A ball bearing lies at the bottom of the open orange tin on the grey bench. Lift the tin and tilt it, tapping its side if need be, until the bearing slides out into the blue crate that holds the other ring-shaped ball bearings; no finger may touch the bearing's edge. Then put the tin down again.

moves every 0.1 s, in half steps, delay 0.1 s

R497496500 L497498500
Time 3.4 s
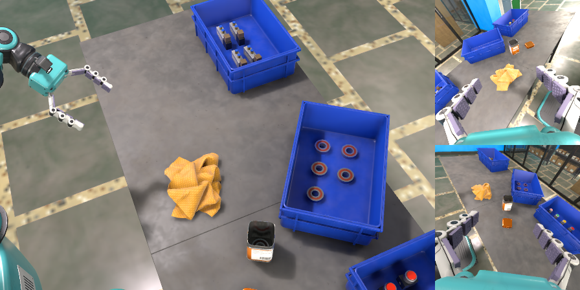C554 R488703288527553581594502467116e391616271 L419700425578553466459502409116e338612366

R497500500 L497500500
R497510500e503514500 L497510500e500514503
R498526499e503530500 L497526500e502530501
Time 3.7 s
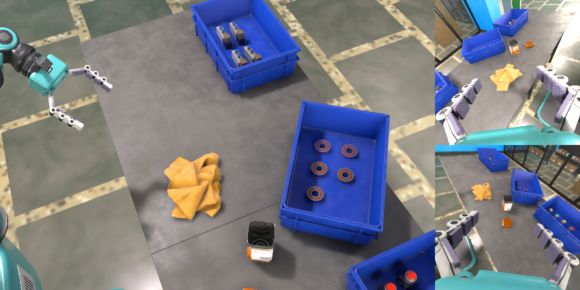C554 R488703288527553581594502467116e391616271 L419701425578553466459502409116e339612366

R498544499e503546500 L498544499e500546503
R498558499e507556498 L498558499e504552508
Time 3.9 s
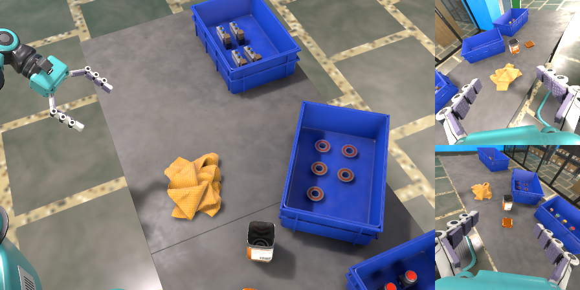C554 R488704288527553581594502467116e391617271 L419702425578553466459502409116e339614366

R497564500e508558496 L498564499e504556511
R497560500e507558498 L497560500e504556508
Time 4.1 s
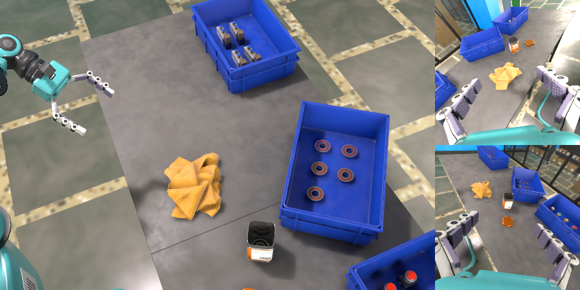C554 R488709288527553581594502467116e391622271 L419707425578553466459502409116e339618366

R497554500e503556500 L497554500e502556504
R498552499e500556500 L497552500e500556500
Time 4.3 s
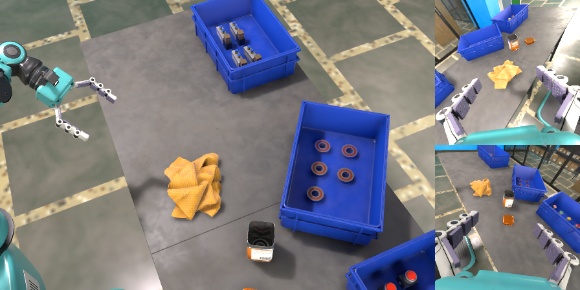C554 R488715288527552581594502467116e392626271 L419712425578553466459502409116e339622367

R498550499e500556500 L497552500e500556500
R498554499e503556500 L497554500e500556503
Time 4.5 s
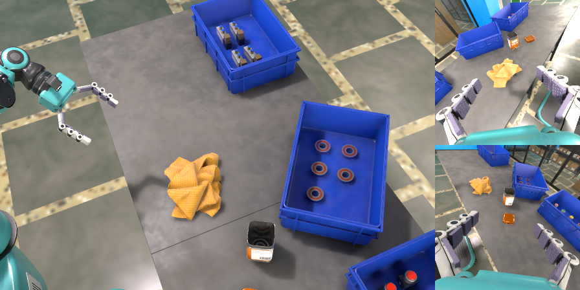C554 R488719288527552581594502467116e392631271 L419717425578553466459502409116e339627367

R497552500e500556500 L498552499e500556500
R497552500e500556500 L498552499e500556500
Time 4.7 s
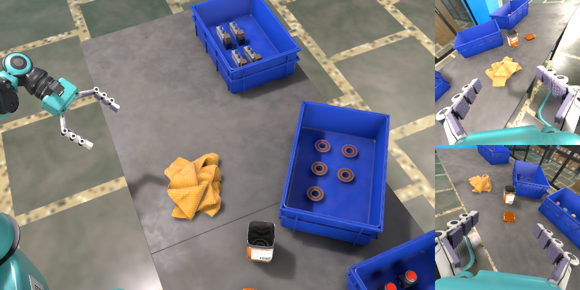C554 R489723288527552581594502467116e392635271 L419721425578553466459502409116e339631367

R497550500e500556500 L498550499e500556500
R498550499e500556500 L497552500e500556500
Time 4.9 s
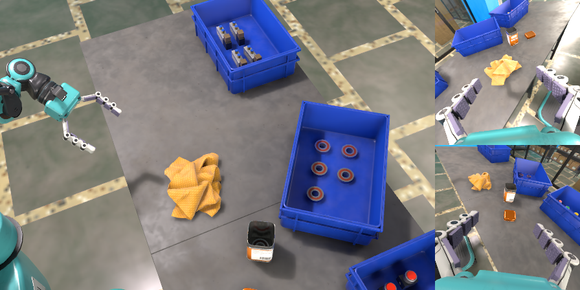C554 R488728288527553581594502467116e392640271 L419726425578553466459502409116e339636367

R498546499e499554502 L497546500e500556497
R497536500e493550502 L497536500e496552492
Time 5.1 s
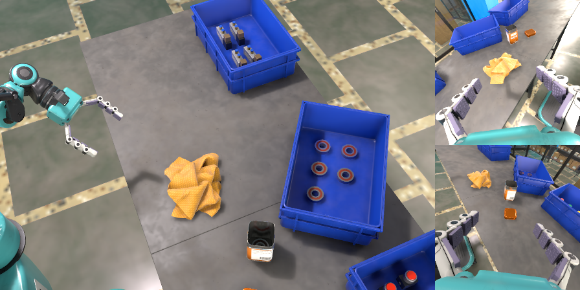C554 R488732288527553581594502467116e392644271 L419730425578553466459502409116e339641367

R497520500 L497520500
hold
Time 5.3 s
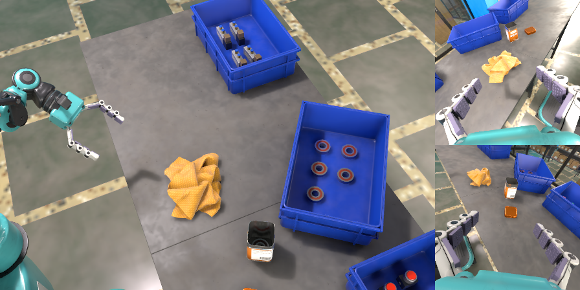C554 R489736288527553581594502467116e391649271 L419734425578553466459502409116e339645367

hold
hold
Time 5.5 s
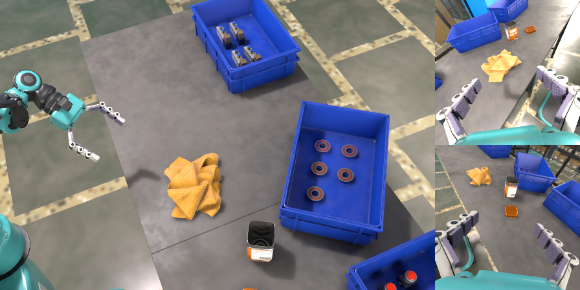C554 R488737288527553581594502467116e391651271 L419735425578553466459502409116e338647366

L514504488499498502500
L531508476498496506500
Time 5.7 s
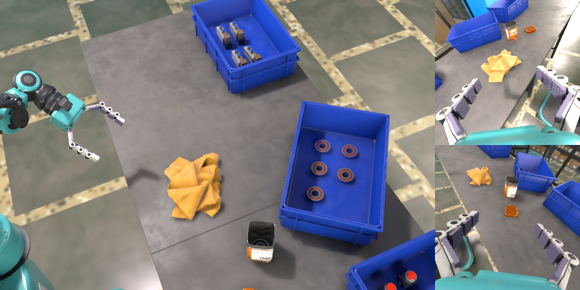C554 R488737288527553581594502467116e391651271 L419735425578553466459502409116e339647366

L560516458497494510500
L583520443497492513500
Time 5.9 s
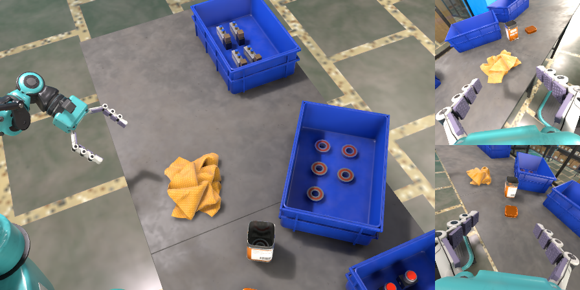C554 R488737288527553581594502467116e391651271 L422736423577554467460501408116e338647365

L599524432496490515500
L608526427498488516500
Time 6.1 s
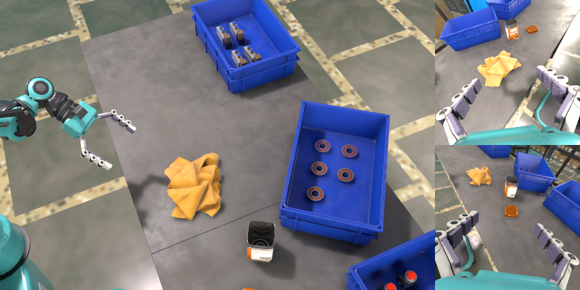C554 R488737288527553581594502467116e391651271 L429738419576557468462498407116e338647365

L610528424498486516500
L613528423499486514500
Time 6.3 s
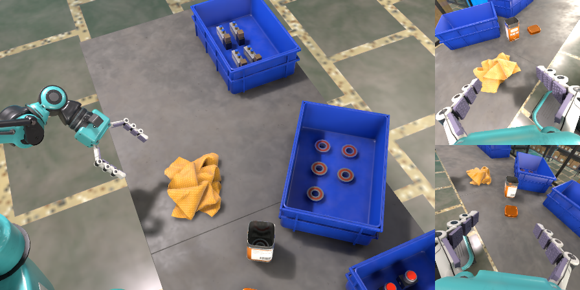C554 R488737288527553581594502467116e391651271 L438741413574561470465495406116e338647364

L613526423500486510500
L613526423501486508500
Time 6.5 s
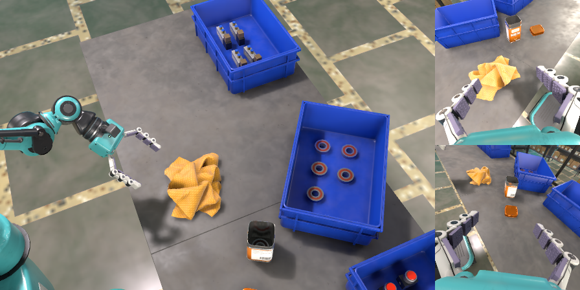C554 R488737288527553581594502467116e391651271 L447743406572564473469494405116e338647365

L612526422502486507500
L612526422502486504500
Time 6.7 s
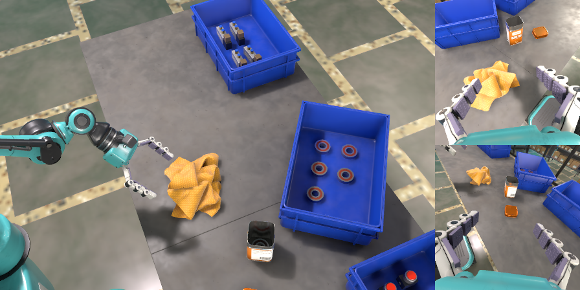C554 R488737288527553581594502467116e391651271 L457746400571566476473493404116e341647367

L613524421504486501500
L613524421504486498500
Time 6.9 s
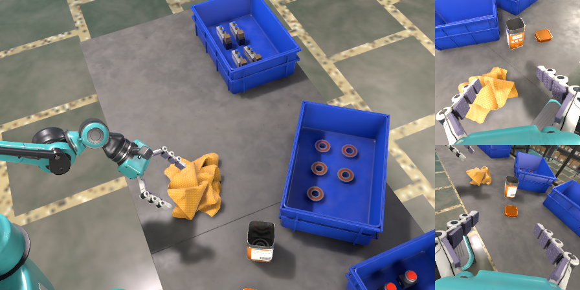C554 R488737288527553581594502467116e391651271 L466748394571567479477494403116e345647369

L612522418505486497500
L611522419505488494500
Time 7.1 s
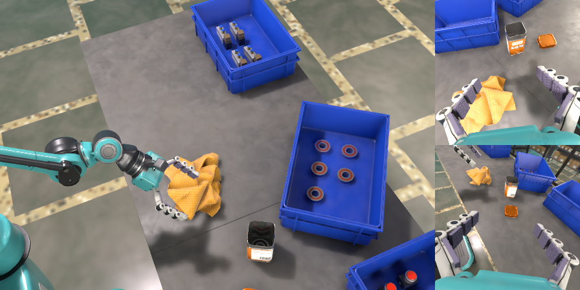C554 R488737288527553581594502467116e391651271 L475750387572567483481495402116e350648370

L608520420505488491500
L603520423505490491500
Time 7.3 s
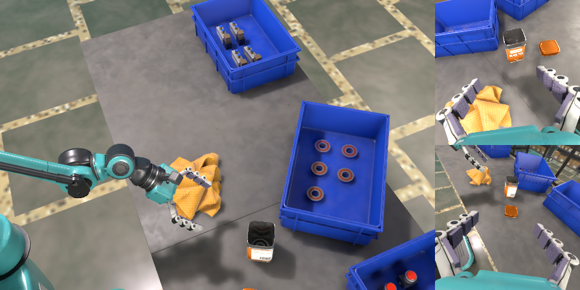C554 R489737288527553581594502467116e390651271 L484752381573567487485497401116e357649370

L587516434505490491500
L567512450503494492500
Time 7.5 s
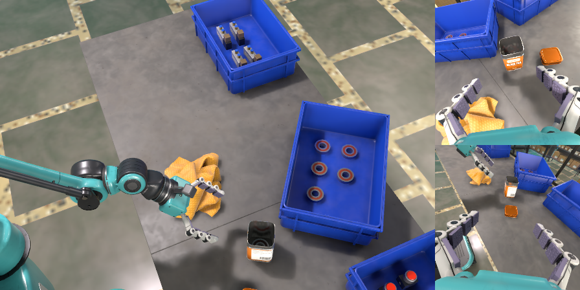C554 R489737288527553581594502467116e390651271 L493754374575565490488499401116e364651369

L539504470502496494500
hold
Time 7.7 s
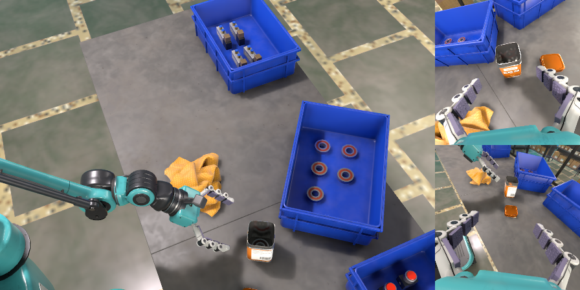C554 R489738288527553581594502467116e390651271 L498755370577564492490500401116e369653368

hold
hold
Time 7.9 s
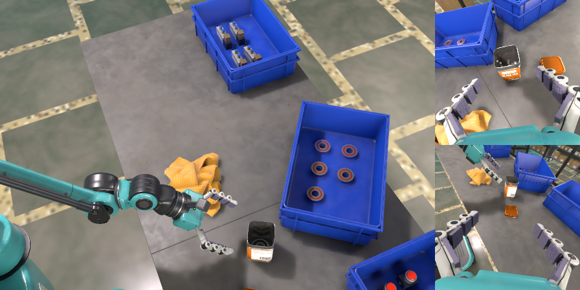C554 R489737288527553581594502467116e390651271 L500756369577563493490500400116e371653368

hold
L499498502
hold
L504504501
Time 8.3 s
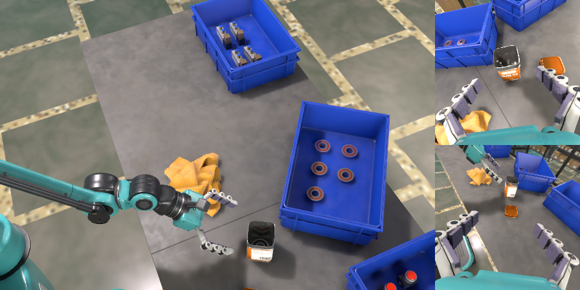C554 R489738288527553581594502467116e391651271 L500756369577563492490500401116e371653368

L517514501
L540530498
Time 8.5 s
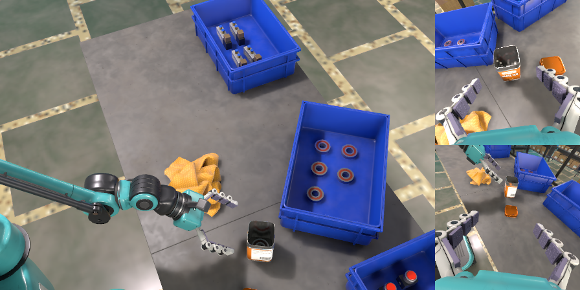C554 R488737288527553581594502467116e391651271 L500756369577563492490500401116e372654368

L562550495
L576560493
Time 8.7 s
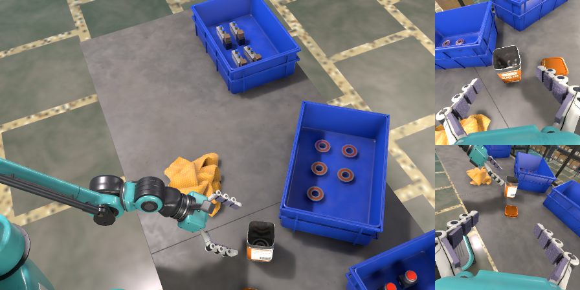C554 R488737288527553581594502467116e391651271 L504759369578563492490500400116e375655368

L579564493
L568554495499500502500
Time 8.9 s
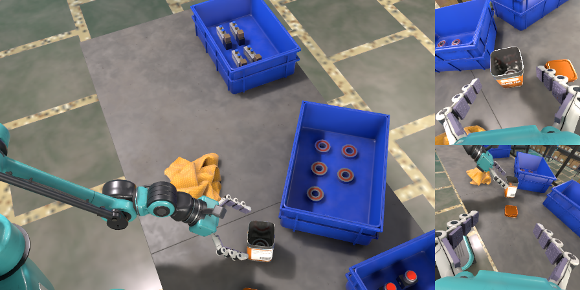C554 R489738288527553581594502467116e391651271 L510764368578563492490500401116e382659368

L552542495
L532526497499500502460
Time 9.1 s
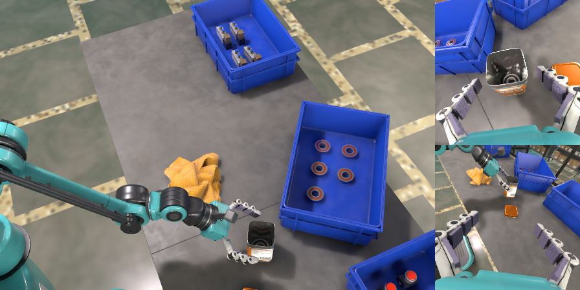C554 R489738288527553581594502467116e390651271 L516769368577563492490500400116e389663368

L517514498500500500460
L507504501500500500460
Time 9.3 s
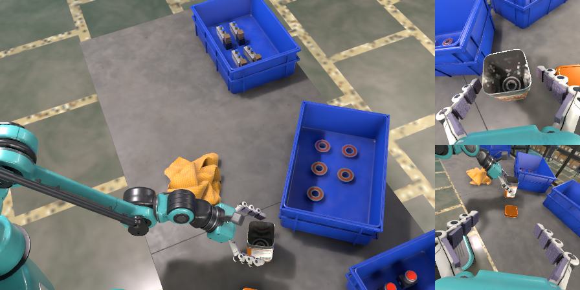C554 R489738288527553581594502467116e390651271 L519772367577563492490500400114e393666368

L502500501500500500460
L499498502498500499474
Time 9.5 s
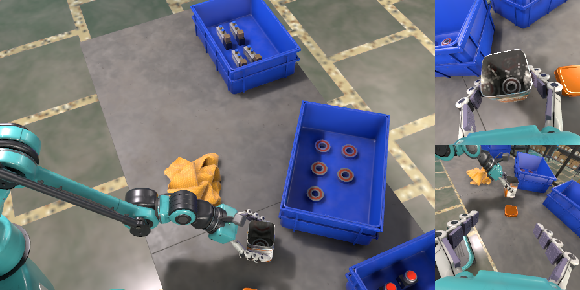C554 R488737288527553581594502467116e390651271 L520772367577563492490500401076e394667368

hold
hold
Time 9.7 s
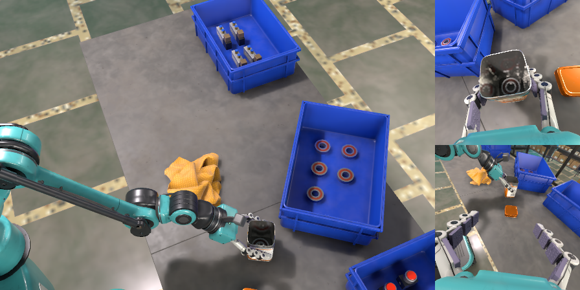C554 R488737288527552581594502467116e390651271 L520772367577563492490499401068e394667368

hold
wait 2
L496476502500500500500
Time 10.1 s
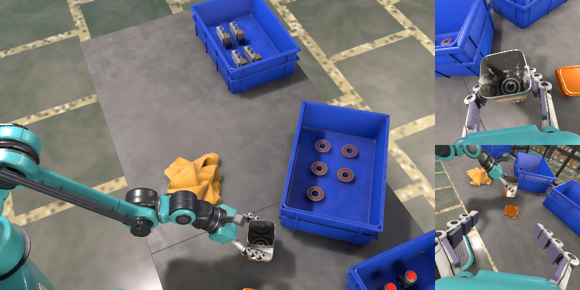C554 R488738288527553581594502467116e390651271 L520772367577563492490500401068e394667368

L497452500
L498416496504502501500
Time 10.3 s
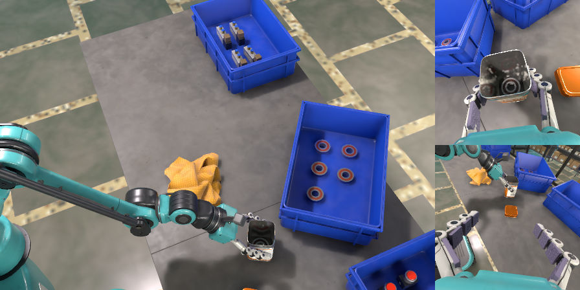C554 R489738288527553581594502467116e390651271 L520771367577563492490499401068e394667368

L500386490510506500500
R496496499 L507366485520510500500
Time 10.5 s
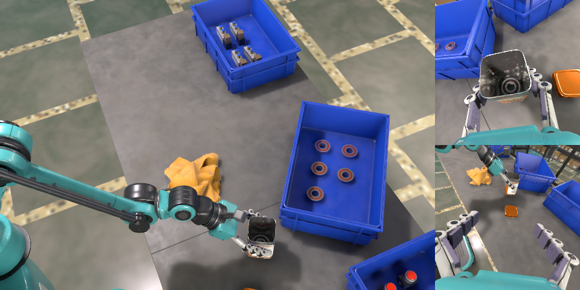C554 R489738288527553581594502467116e390651271 L520765367577564492489500401068e391665368

L515360487529514502500
L525372494538518504500
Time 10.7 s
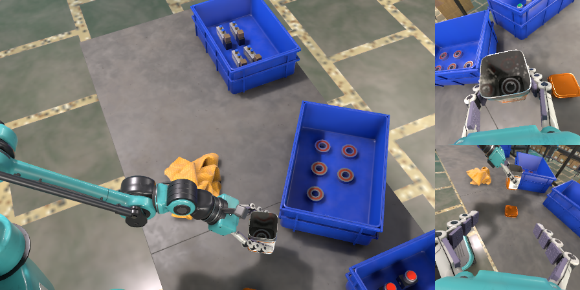C554 R488737288527552581594502467116e390651271 L521754366576565494486506401068e385661367

L532390507542520505500
L540412524543522506500
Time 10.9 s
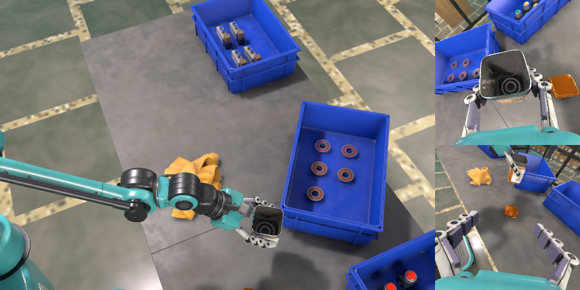C554 R488738288527552581594502467116e391651271 L523744365574567497481516403068e381658366

L546430538545522507500
L550446549545520507500
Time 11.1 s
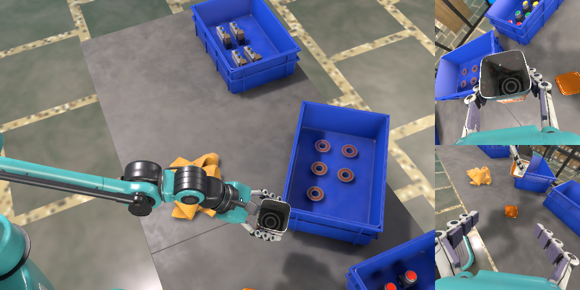C554 R489738288527552581594502467116e391651271 L527737367573568501475528407068e380658365

L553458559546520506500
L554470565546518506500
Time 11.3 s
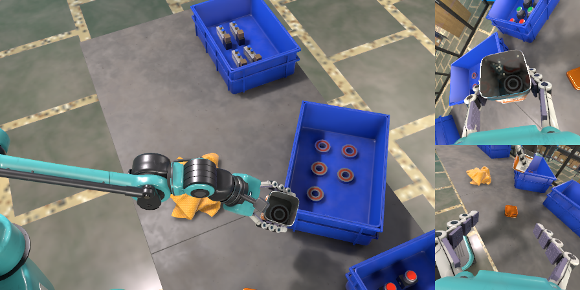C554 R489738288527553581594502467116e390651271 L531733371571570505469539413068e382659366

L554480567545518507500
L546488561538514507500
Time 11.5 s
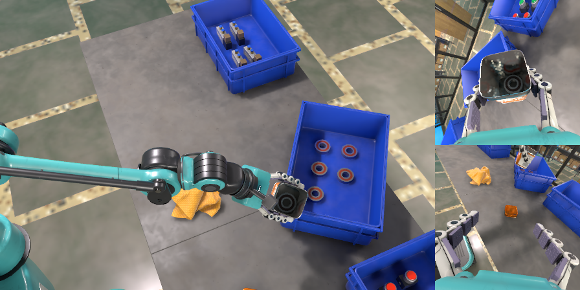C554 R489738288527553581594502467116e390651271 L536731376571570511463549421068e386661366

L536494548529510505500
L519494530519506502500
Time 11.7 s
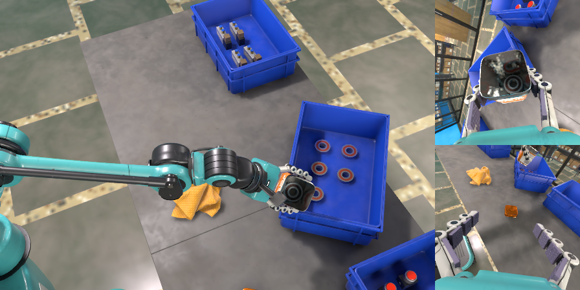C554 R489738288527553581594502467116e390651271 L540731381569570515459556428068e390664367

hold
hold
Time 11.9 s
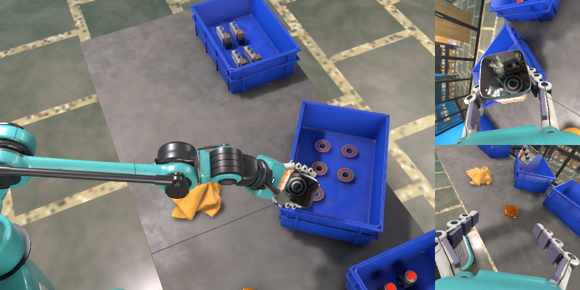C554 R489738288527553581594502467116e390651271 L542731383569570518457559432068e392666367

hold
hold
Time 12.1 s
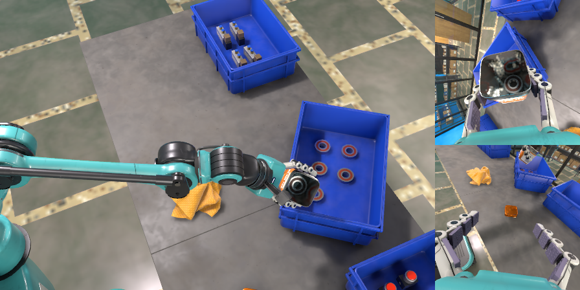C554 R488738288527553581594502467116e390651271 L542730383569570518457560433068e393666367

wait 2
L494494501
L493492502
hold
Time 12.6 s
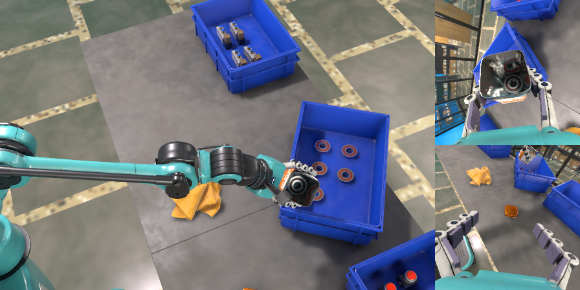C554 R489738288527553581594502467116e390651271 L542731383569570518457560432068e393666367

hold
hold
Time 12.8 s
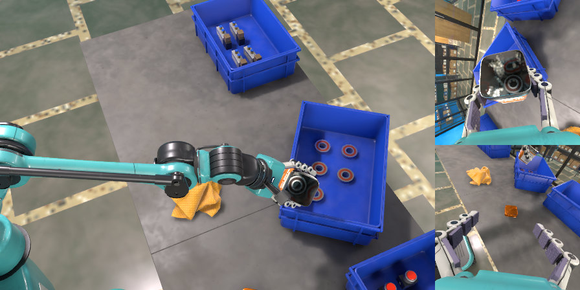C554 R489738288527553581594502467116e390651271 L542730384569570518457560432068e392666367

L506498512506502502500
L514500524513506503500
L532506543523510506500
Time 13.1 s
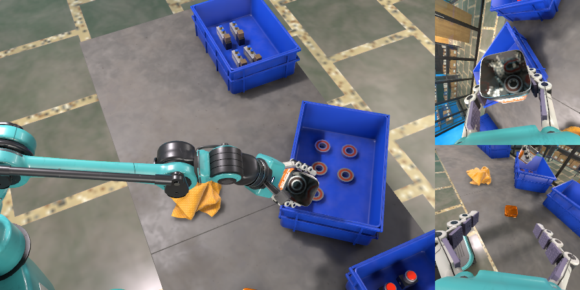C554 R489738288527553581594502467116e390651271 L542730384569570518457560433068e393666368

L544510557532512505500
L553512569538514507500
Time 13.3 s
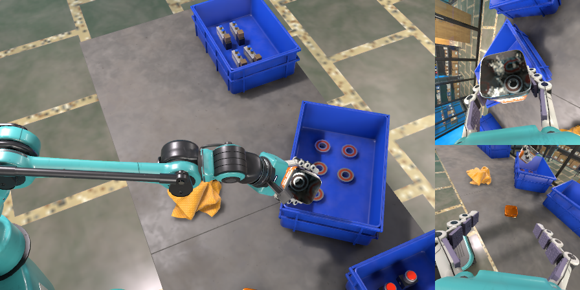C554 R488738288527553581594502467116e390651271 L544731386569570520455563437068e395668368

L556514571542516508500
L554516570544518509500
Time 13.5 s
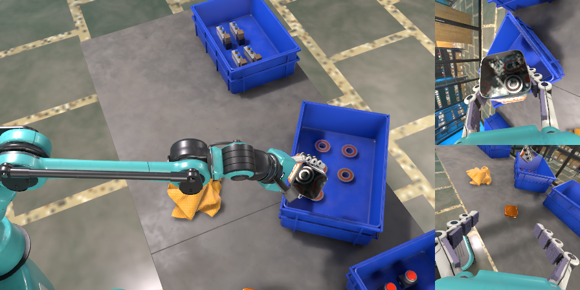C554 R489738288527553581594502467116e390651271 L549732392568569525451568445068e399672369

L551518568545518507500
L548520565545518507500
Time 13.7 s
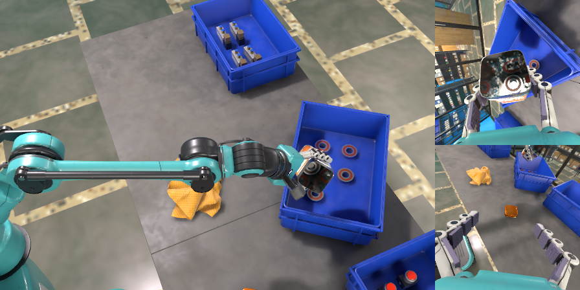C554 R489738288527553581594502467116e390651271 L554734397568567529447573456068e404677370

L546522564545516507500
L543524562545516507500
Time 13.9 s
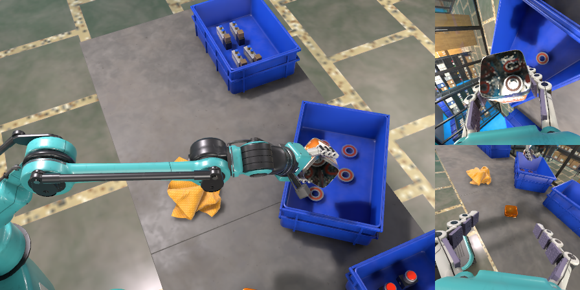C554 R489738288527553581594502467116e390650271 L558736403568565534443576469068e408682371

L541526558545516507500
L539526554545518507500
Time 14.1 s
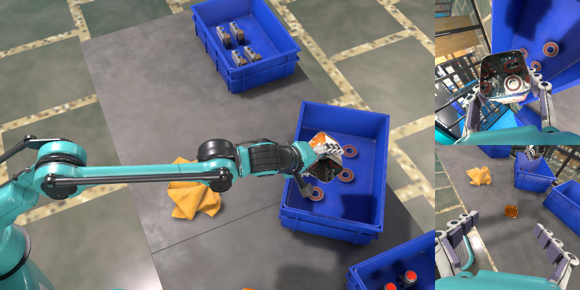C554 R489738288527553581594502467116e390650271 L562738408568562539440578481068e412687372

L538528552545518507500
L536528548545518507500
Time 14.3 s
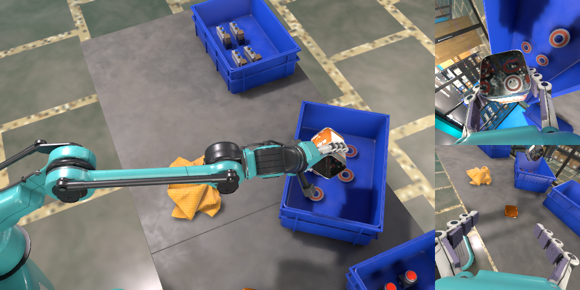C554 R489738288527553581594502467116e390650271 L566741412569558543438578494068e415693373

L534528544545516507500
L532526537545516507500
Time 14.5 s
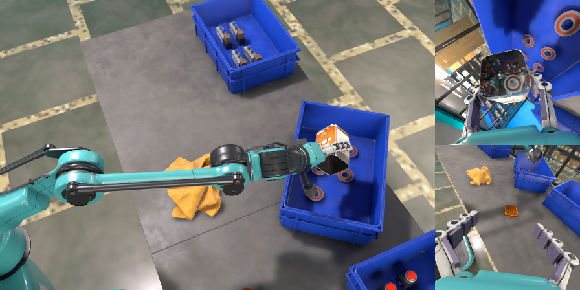C554 R489738288527553581594502467116e390650271 L569744416570554547436577507068e418699374

L529524531545516507500
L524524521545516507500
